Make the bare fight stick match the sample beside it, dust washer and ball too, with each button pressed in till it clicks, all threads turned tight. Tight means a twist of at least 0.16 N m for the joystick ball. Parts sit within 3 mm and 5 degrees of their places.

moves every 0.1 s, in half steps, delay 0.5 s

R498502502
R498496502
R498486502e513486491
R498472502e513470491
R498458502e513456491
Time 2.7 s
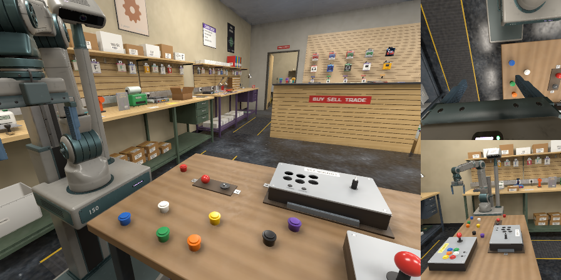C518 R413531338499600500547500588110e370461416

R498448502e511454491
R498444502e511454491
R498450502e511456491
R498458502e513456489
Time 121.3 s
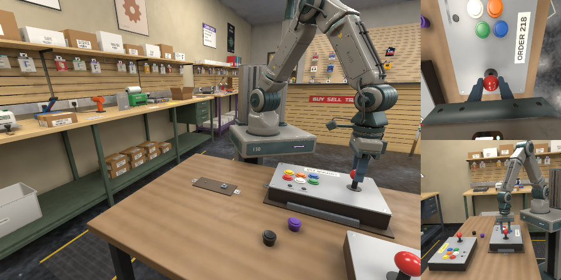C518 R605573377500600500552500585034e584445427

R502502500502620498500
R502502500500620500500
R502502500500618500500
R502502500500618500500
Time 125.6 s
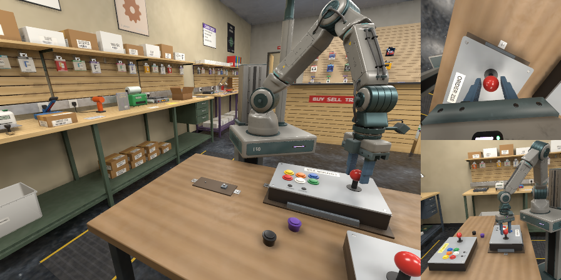C518 R605574377500600500513500401044e609451437

R498498500498380500500
R500500500498380500500
R500500500500382500500
R498500500500380502500
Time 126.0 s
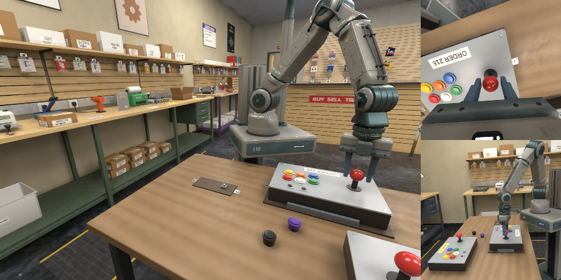C518 R605574377500600500582500443044e601448434

R498500500500380502500
R500500500498380500500
R500500500500382500500
R500500500500382500500
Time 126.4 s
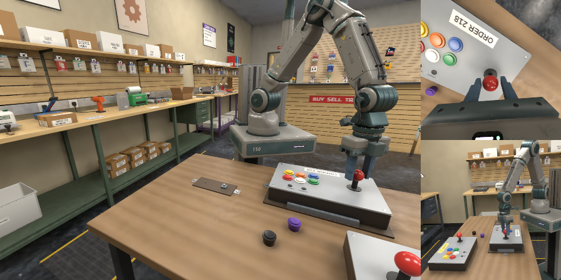C518 R605573377500600500597500523044e593446430

R500500500500382500500
R498500500500380500500e469500488
R498500500498380500500
R500500500498380500500
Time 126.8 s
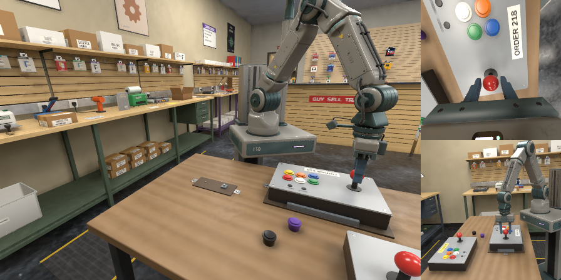C518 R605573377500600500548500588044e586445427

R500500500500380500500
R498500500500380500500
R500500500500382500500
R500498500498382500500
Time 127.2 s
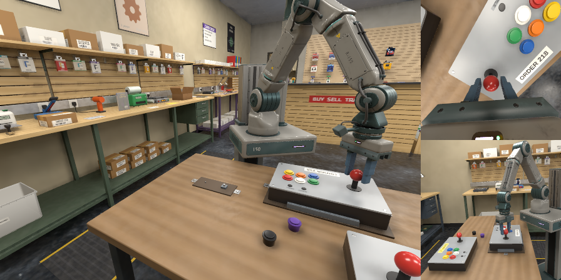C518 R605573376500600500468500595044e579445424

R500498500500386500500
R498500500500400500500
R500500500500424500500
R500500502500458500500
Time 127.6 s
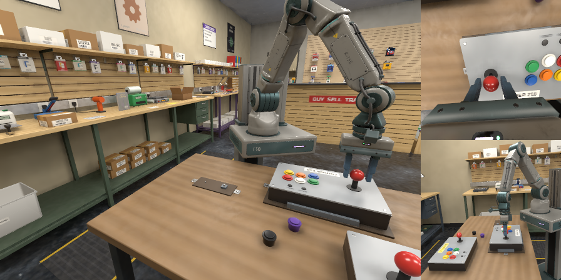C518 R605574376500600500408500539044e572446421

R500500500500484500500
hold
R500500500
R500500500500502500486
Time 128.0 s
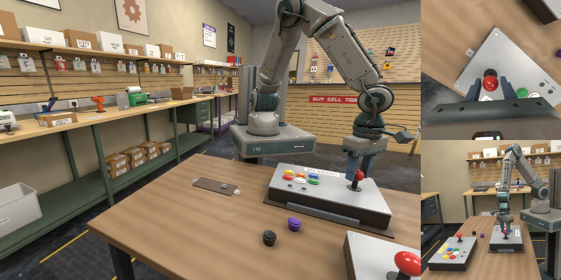C518 R605573376500600500406500467044e564448417

Re506498504
R500500500500500500500
hold
R500500500500500500495
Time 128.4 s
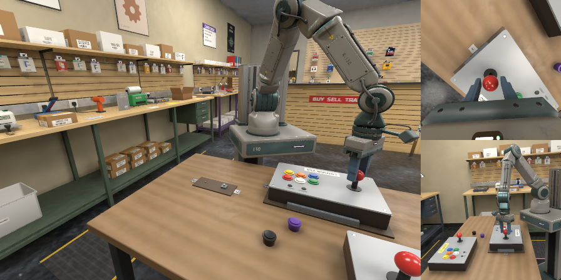C518 R605573376500600500411500455044e562449416

hold
hold
R500500500500546500500
R500500500500590500500
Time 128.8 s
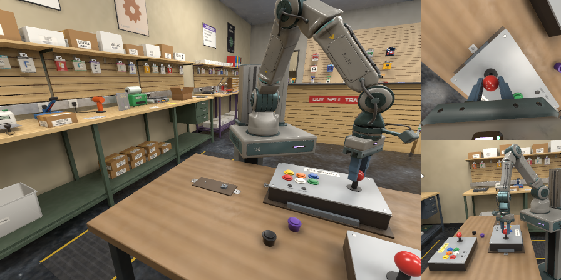C518 R605573377500600500411500455034e563449417

R500500500500616500500
R500500500500616500500
R500500500500618500500
R500500500500616498500
R500500500500616498500
R500500500500616500500e541494518
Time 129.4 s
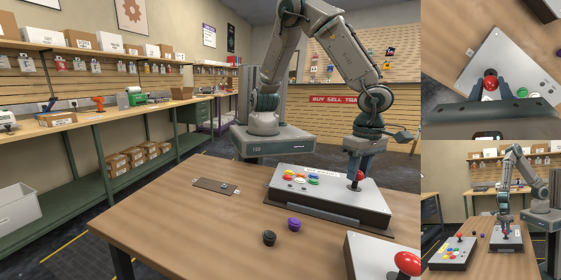C518 R605573377500600500401500483033e566448418

R500500500500618500500
R500500500500618500500
R500500500500618500500
R500500500500616500500
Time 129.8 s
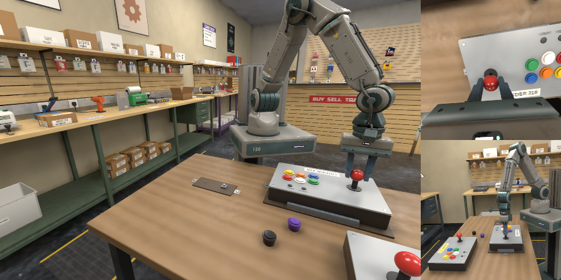C518 R605573377500600500420500560034e573446421

R500500500500616498500
R500500500502616498500
R500500500502618498500
R502500500502618500500
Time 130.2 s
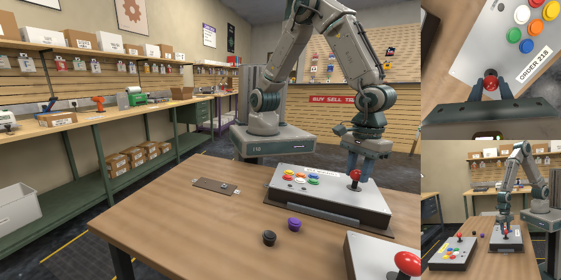C518 R605573377500600500489500599033e580445425

R502500500502616500500e541506516
R502502500500616498500
R502502500500616498500
R502502500500618498500
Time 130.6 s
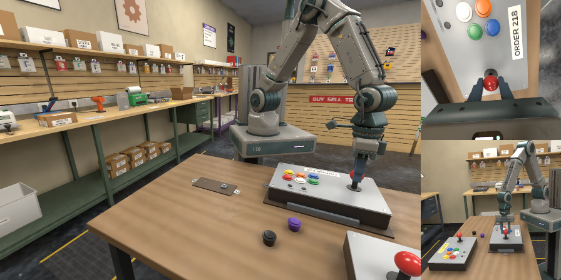C518 R605573377500600500565500576034e587445428

R502502500502618498500
R502502500500616498500
R502502500500616500500
R502502500500616500500e545516517
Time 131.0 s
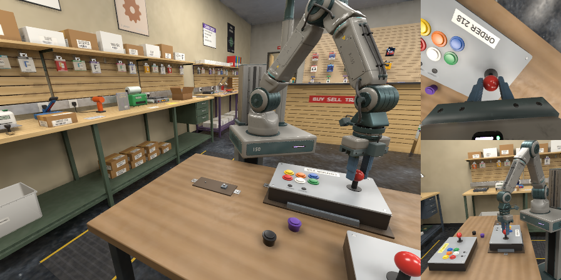C518 R605573377500600500600500505033e594446431

R502502500500618498500
R502502500500618498500
R502502500500616500500
R502502500502612500500
